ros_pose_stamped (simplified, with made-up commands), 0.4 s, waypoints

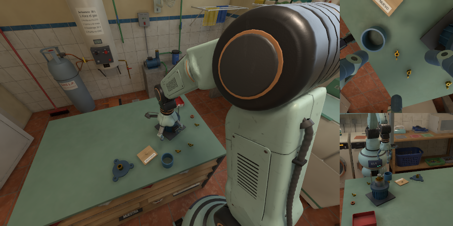R 411 57 1045, 0 -1 -100, 61 -80 1, 86, tips 0 -51 147, 44 25 146, -44 25 146. Base. Camera 44 182 1573, 66 -25 -71, -35 -94 0
pose: {position: {x: 0.4112, y: 0.0568, z: 1.0448}, orientation: {x: 0.948, y: 0.320, z: 0.000, w: 0.004}}
gripper: {position: 0.0855}
thumb: {thumb_x: 0.0000, thumb_y: -0.0506, thumb_z: 0.1470}
index: {index_x: 0.0444, index_y: 0.0253, index_z: 0.1464}
middle: {middle_x: -0.0437, middle_y: 0.0255, middle_z: 0.1465}
base: {forward: 0.0000, left: 0.0000, turn_left: 0.000}

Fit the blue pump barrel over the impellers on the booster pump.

pose: {position: {x: 0.3550, y: 0.0820, z: 0.9520}, orientation: {x: 0.837, y: 0.547, z: -0.004, w: 0.001}}
gripper: {position: 0.0866}
thumb: {thumb_x: 0.0000, thumb_y: -0.0509, thumb_z: 0.1470}
index: {index_x: 0.0447, index_y: 0.0254, index_z: 0.1465}
middle: {middle_x: -0.0441, middle_y: 0.0259, middle_z: 0.1465}
